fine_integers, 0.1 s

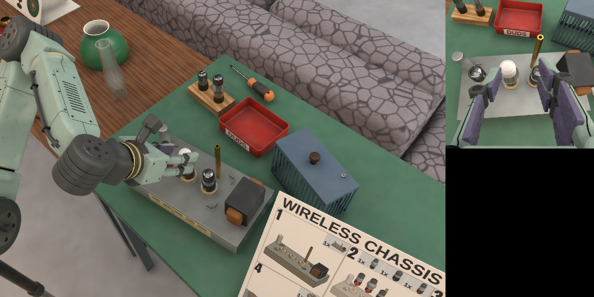R 612 -93 209, 68 21 -71, 31 -95 1, 48. Base. Camera 452 -512 833, 32 49 -81, 83 -56 -2
61193,-9283,20852,-27650,-4410,-11509,4763,0,0,0

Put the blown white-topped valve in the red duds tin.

59234,-8275,20352,-27267,-5295,-11236,4764,-1,-5,0
